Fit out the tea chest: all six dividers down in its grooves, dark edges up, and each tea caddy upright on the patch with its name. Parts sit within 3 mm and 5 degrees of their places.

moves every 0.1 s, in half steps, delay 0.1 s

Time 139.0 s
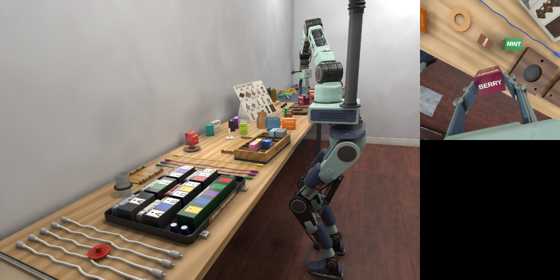C516 R665573761500600501472499596069e652467685

R434478404497518500500
R430494398497518500500
R428500394498518501500
R428500394498520501500
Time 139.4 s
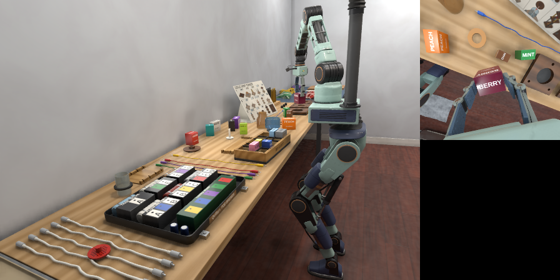C516 R651568740501600501485499599069e645453668

R428500394498520501500
R428498394498518501500
R428498394497518502500
R428500394497518502500
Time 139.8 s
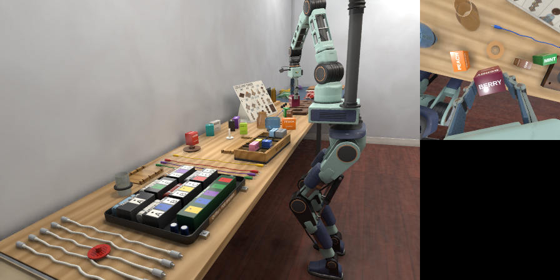C516 R635568717500600501499499600069e641444651

R429500396498518501500
R428498394498520501500
R428498394498520501500
R427500397498518501500
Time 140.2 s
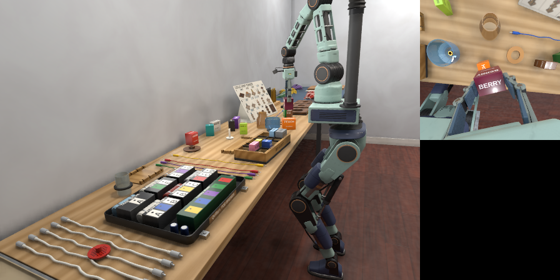C516 R619568694500600501514499599069e642439635

R426500396497518502500
R426498393497520502500
R426498393497520502500
R428500394497518502500
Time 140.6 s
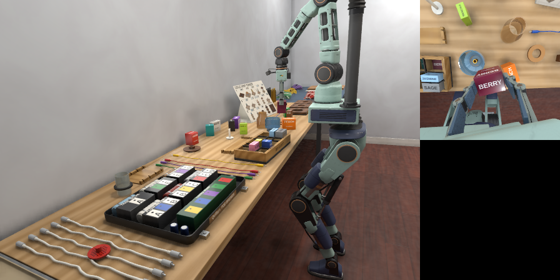C516 R603568671501600501528499596069e645438624

R426500396497518502500
R425500394498520501500
R424498392498520501500
R426502393496518501500
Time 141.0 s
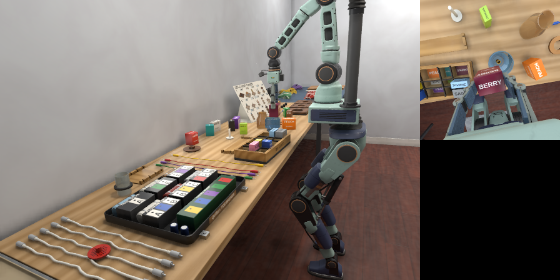C516 R590568652501600502540498592069e645438621

R431516399496518501500
R437532412497516502500
R453538438497510502500
R471536459497506502500
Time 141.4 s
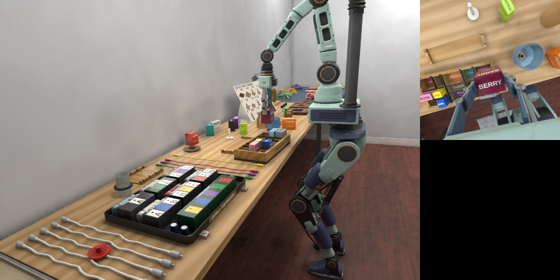C516 R574573629501600501552498585069e635439623

R483522480497504502500
hold
hold
hold
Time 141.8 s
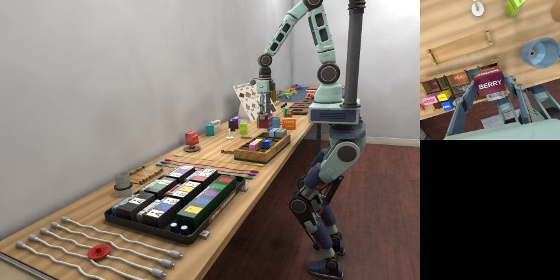C516 R572577625500600500554500584069e629440625

hold
hold
hold
R500500503
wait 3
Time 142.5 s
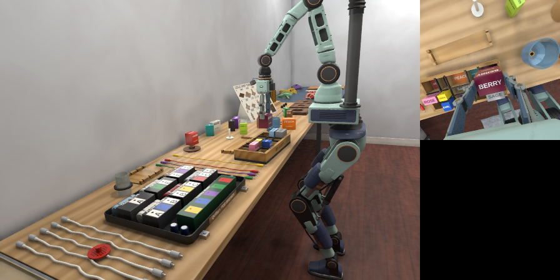C516 R571577626500600500554500584069e629440625

R499518498502500499500
R498536497500500497500
R498548497
R499550498
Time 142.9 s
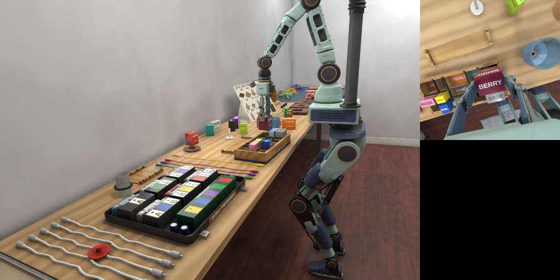C516 R571581625501600500554499584069e624442626

R502548499
R500540500
R500536500
R500536500
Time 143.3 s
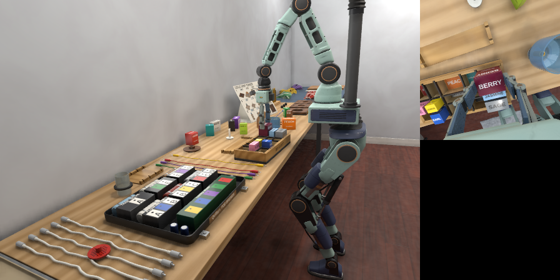C516 R571591625501600500554499584069e615446629

R500526500
R500516500500500500511
hold
R500502500
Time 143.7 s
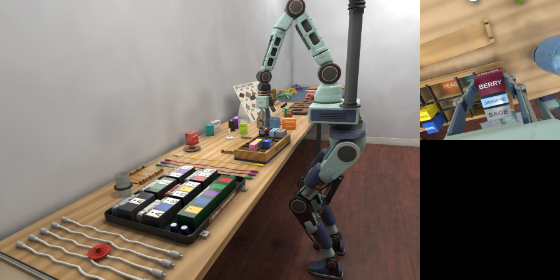C516 R571597625501600500554499584070e609448629

hold
R502498499
R500484500
R500466500500502500478
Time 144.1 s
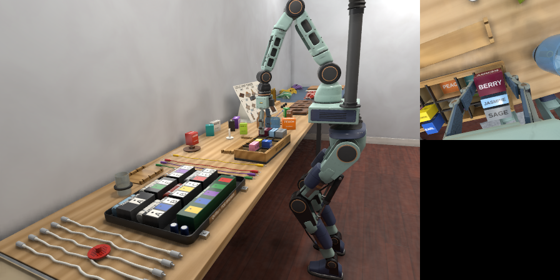C516 R571597625501600500554500584081e609448629

R498446504
R496436512500504500500
R488454535500512500500
R481480560500522500500
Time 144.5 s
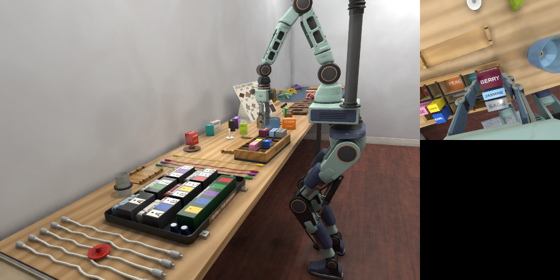C516 R571587626501600500556500583058e619444628

R472498589500532497500
R466500610502540499500
R462502620500544500500
R462500623501544502500
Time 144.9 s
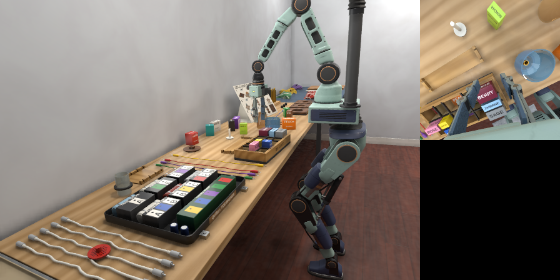C516 R565584644502600500573499569059e617445634

R462500620503544500500e474526550
R462500620503544500500e473530551
R462500623501544502500
R461500621501544502500
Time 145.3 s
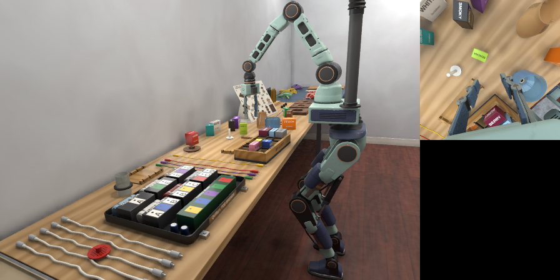C516 R557584670502600499591499541059e611451645

R462500620503544500500
R462500620503544500500
R461500618504544502500
R462502615504544502500
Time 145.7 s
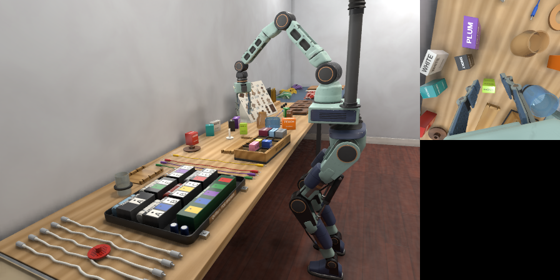C516 R549584697501600499600499508059e604461656

R464502609501540502500
R469504598501534502500
R478512569504524502500
R486518542503516500500
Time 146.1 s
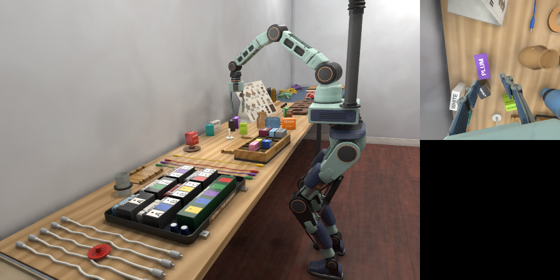C516 R541585720501600499598499478059e596474667

R493514517501508502500
hold
hold
hold
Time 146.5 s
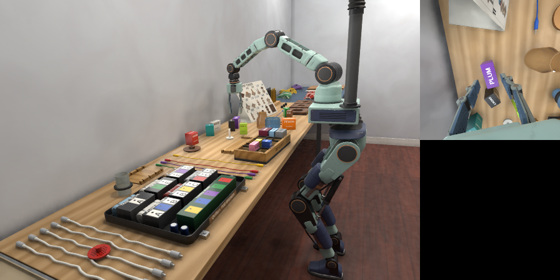C516 R540587726501600499595499470059e594479670

hold
hold
R502514503
R502530506
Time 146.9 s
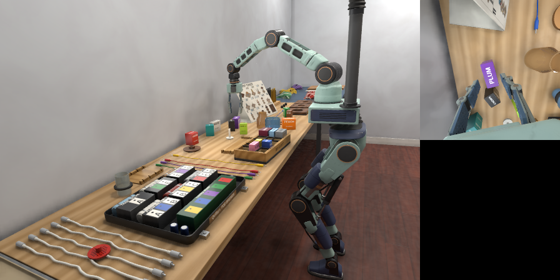C516 R540587726500600500596500471059e594479669

R501544504
R500546500
R502540499
R500528500501498502474
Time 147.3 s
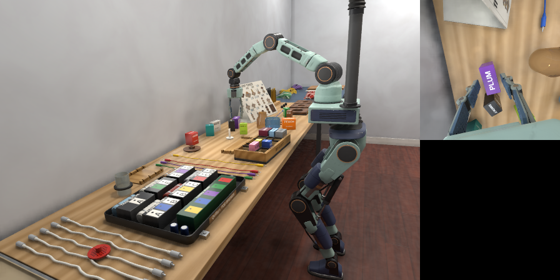C516 R540597727500600500596500471059e593483671

R500514500
hold
hold
hold
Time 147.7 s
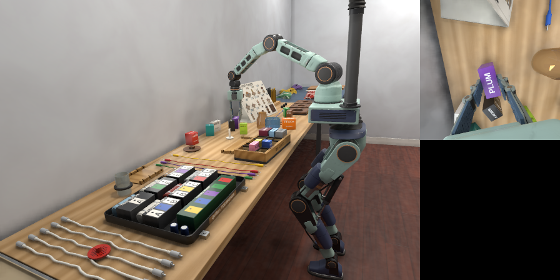C516 R540599727500600500596500471040e592485672

hold
R500496500
R500482500500500500504
R500462500
R500430500
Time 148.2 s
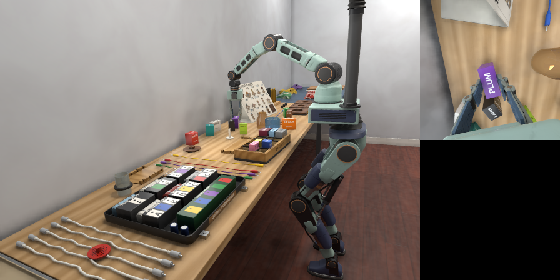C516 R540598727500600500596500471039e593484672

R502406496
R505408479500502500500
R509428457499504498500
R517460427499504498500
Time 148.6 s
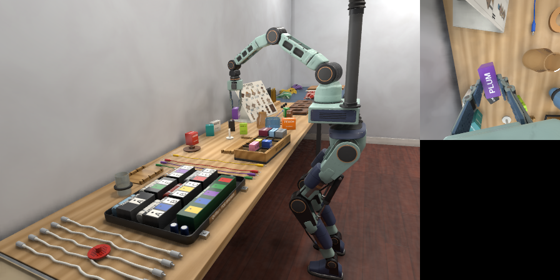C516 R540580725499600501596501471039e597474667

R523484401500506500500
R526498381500506500500
R527498375499506498500
R528500374499508498500
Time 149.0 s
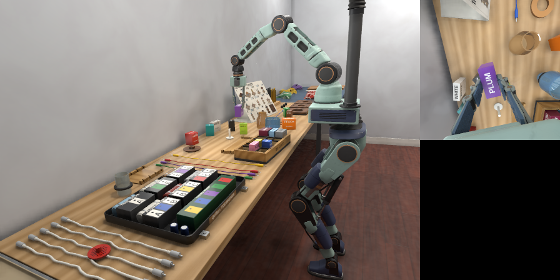C516 R545575705499600501594501467039e602461654

R530500376499508498500
R530500376497506500500e536462447
R528498374497506500500e538466451
R528498377497508500500
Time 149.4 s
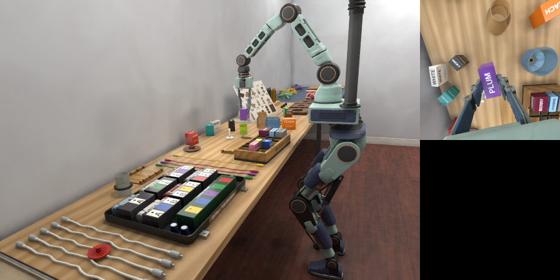C516 R551575677499600501593501462039e609450640

R527500373499508498500
R527500373499506498500
R528498374497506500500
R528498374497506500500
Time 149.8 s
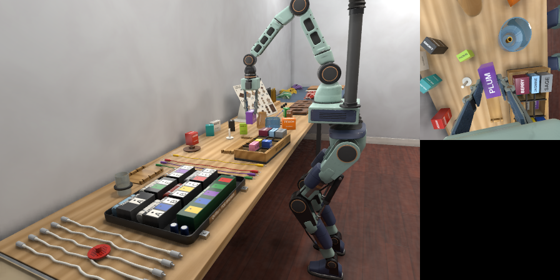C516 R557575650500600501590501457039e617445628

R528500374497506500500
R527500373499508498500
R529498372499508498500
R528498374497506500500
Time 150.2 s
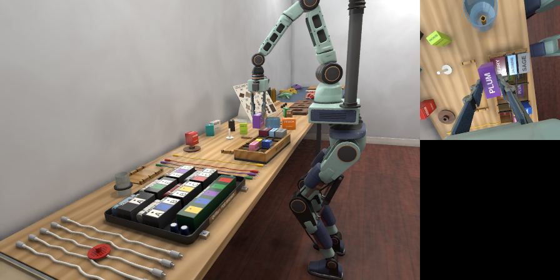C516 R563575622500600501588501452039e623442619

R528500377497506500500
R527500383497508500500
R524500395497506500500
R517502427497504500500
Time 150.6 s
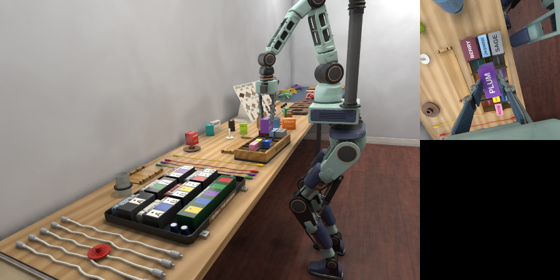C516 R569575596500600501585501448039e626441613

R510504456
R504504478
hold
hold
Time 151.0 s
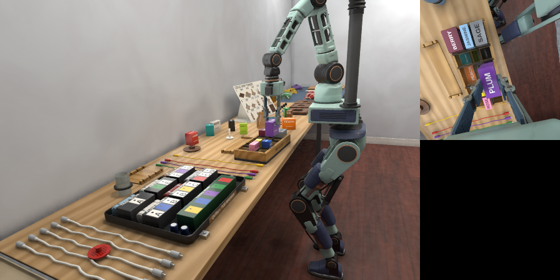C516 R572576584500600500584500446039e625442609

hold
R500516503500502500500
R498536504502502499500
R498550504
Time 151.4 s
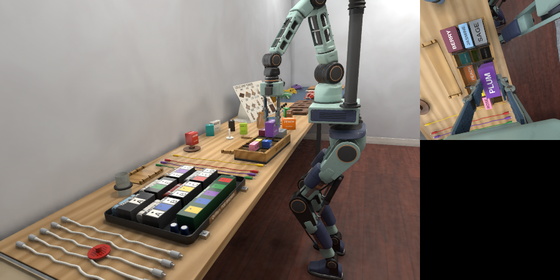C516 R572577584500600500584500446039e624442609

R500550500
R503546500
R500542500
R500538500
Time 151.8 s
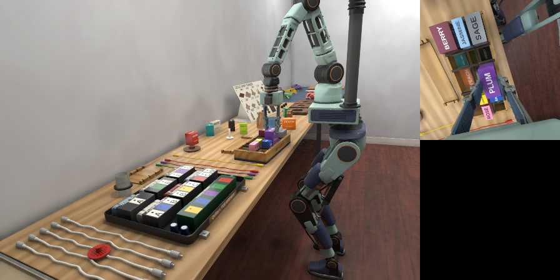C516 R571588585501600501584500446039e615446606

R500536500
R500526500
R500516500500500500511
hold
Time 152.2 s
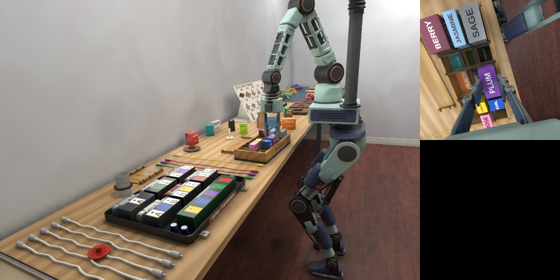C516 R571596585501600501584500446039e609449603

hold
R500500500
R500498500
R500484500
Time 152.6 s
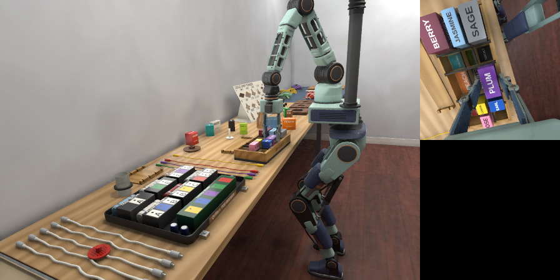C516 R571597585501600501584500446051e608449603

R501466502500500500520
R500440507500496500500
R501424519500490500500
R505440545500480500500
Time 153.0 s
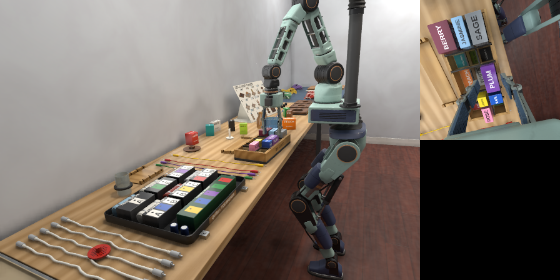C516 R571587586500600501585500448066e615446606

R512468572500466500500
R518488598502454499500
R522496614502446499500
R526500624502440499500
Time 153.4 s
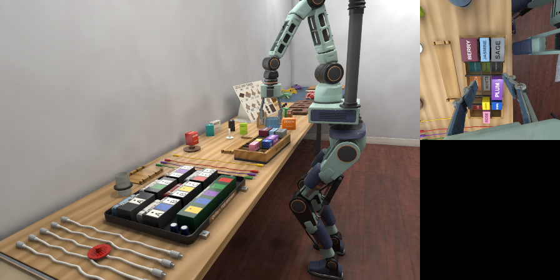C516 R574580603500600501596500473071e626441614

R531500623502440499500
R535500618503440500500
R540500619503440500500
R546500620502440499500
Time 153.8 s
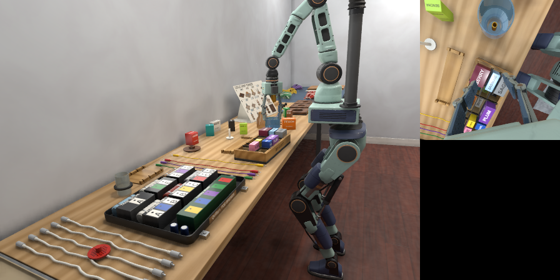C516 R582580629499600500598501518071e632439621

R550500619502440499500
R554502614503440498500
R557502612504440499500
R562500611503440498500
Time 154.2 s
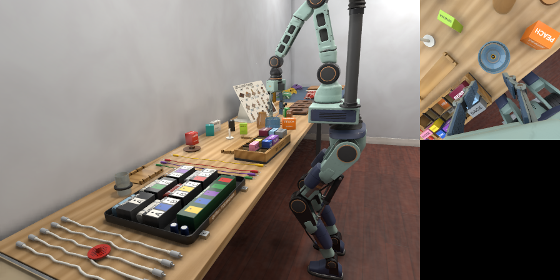C516 R593580653499600499581501559071e636439626

R566500610503440498500
R569500608503440498500
R572502601503440498500
R570512592503444498500
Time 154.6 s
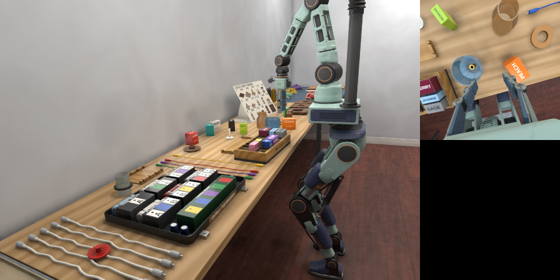C516 R605580673499600499552501585071e637440632

R561524579503452498500
R546532558503466498500
R530532535502478499500
R513522518502490499500
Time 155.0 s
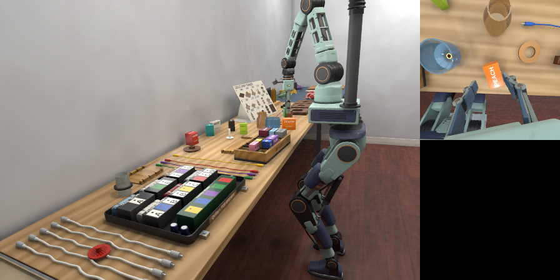C516 R619585691499600499518501598071e636442643

hold
hold
hold
R501514502
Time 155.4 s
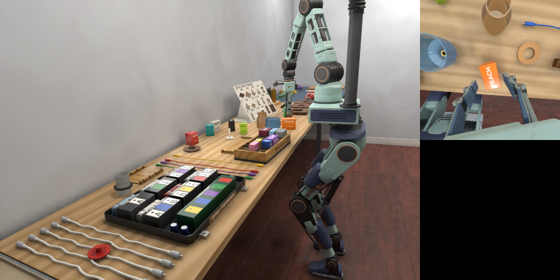C516 R620587692500600500515500599071e635444647

R503530500
R503544500
R500548500502498499500
R500540500
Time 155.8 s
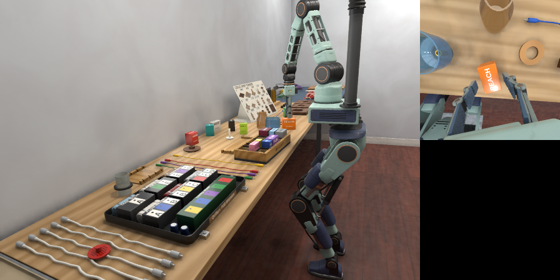C516 R621594692500600500515500599071e633446652

R500526500500500500474
R500512500
R500504500
hold
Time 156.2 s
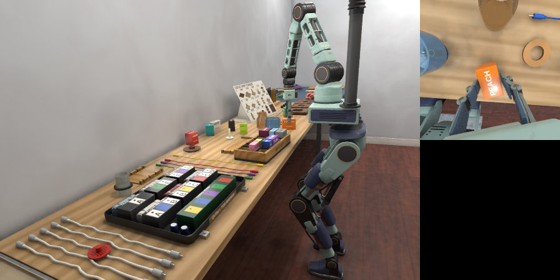C516 R620599692500600500515500599053e630449658

hold
hold
hold
R500500500500500500504e517500507
Re531500512
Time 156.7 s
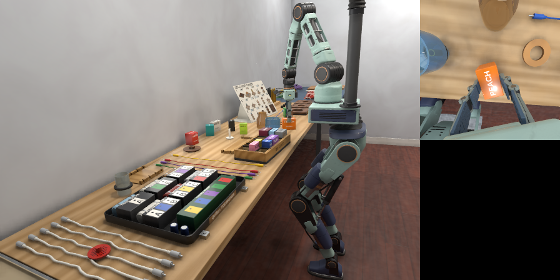C516 R621599692500600500515500599051e630449658

Re535500515
Re533502516
Re535502515
Re536504516
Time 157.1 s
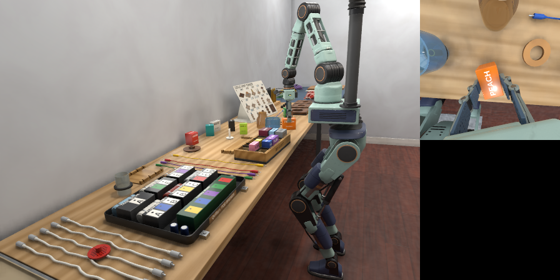C516 R621599692501600500515500599051e637449660

Re536504516
R497500500e538506515
Re540508515
R500500500e542508517
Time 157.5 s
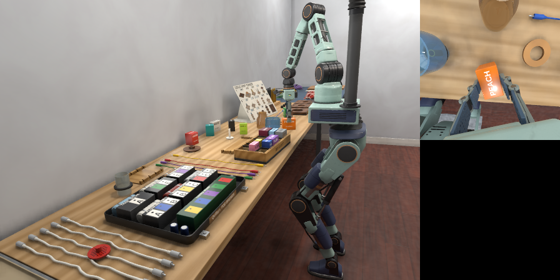C516 R620599692501600500515499599051e645450664

Re546510519
R500498500e546510516
R500484500e538500498
R500462500
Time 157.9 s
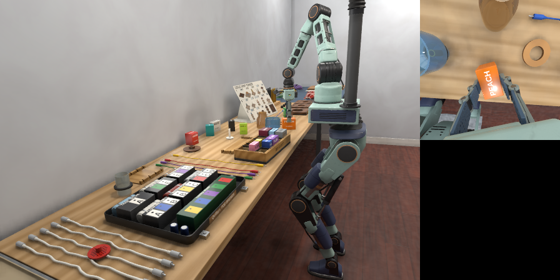C516 R620599692501600500515499599051e654452667

R500430500
R498404497500502500500
R488390484498510501500
R476390463498520501500
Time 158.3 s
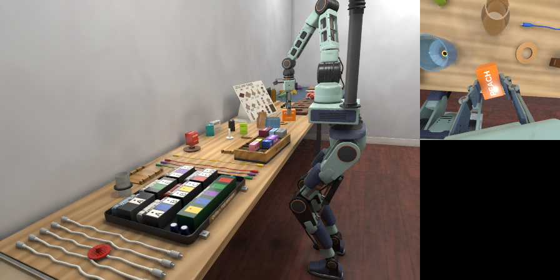C516 R620582692501600501516499599051e659446654

R457412440498536501500
R442438418498548501500
R432466404498554501500e401502354
R426488396498560501500e418516367
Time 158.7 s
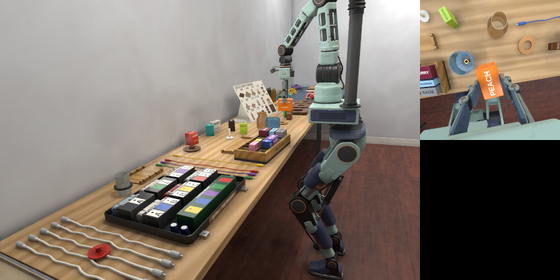C516 R610565678501600501544499590051e644438622

R424498392498564501500e438528378
R422500391497564502500e454536380
R425500391498562504500e468542386
R425498394498564504500e479550387
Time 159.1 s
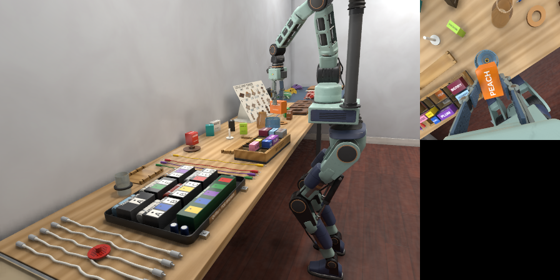C516 R594565655502600501580498560051e628444594

R424498392498564504500e487556392
R424498390497564502500e493562400
R424498390497564502500
R424500392500562503500
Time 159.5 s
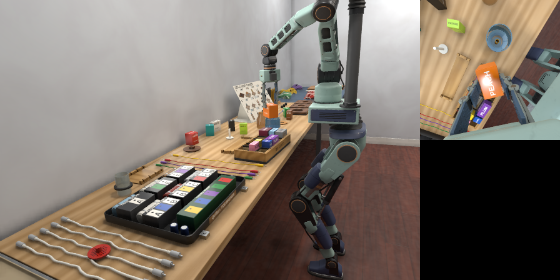C516 R578565632501600500599499516051e624457569

R422510391500564503500
R425528391497562502500e490574434
R430556398497558502500
R434578407498554504500
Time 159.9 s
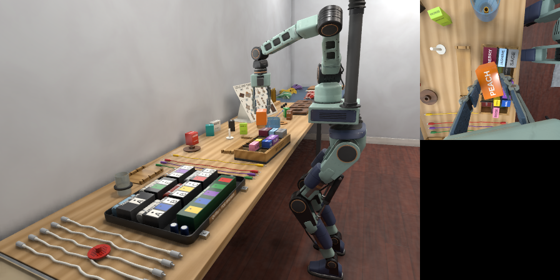C516 R562570610502600500595499470051e622472553

R451570432498540504500
R470548455498526504500
R485522479498512504500
R493506493
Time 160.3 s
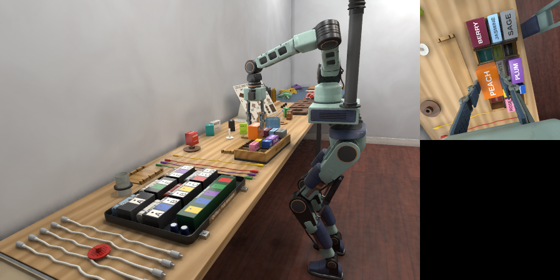C516 R554583597501600500584499446051e618486545

hold
R499498498
hold
hold
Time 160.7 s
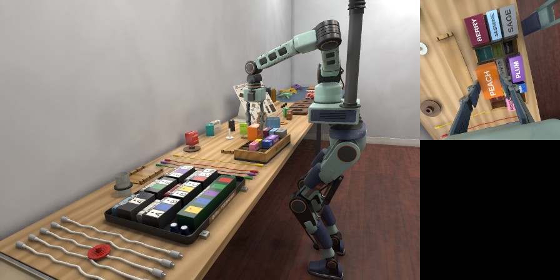C516 R553584597500600499584500446051e618486545

hold
R499496498
hold
R500498500
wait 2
R498514501500502497500
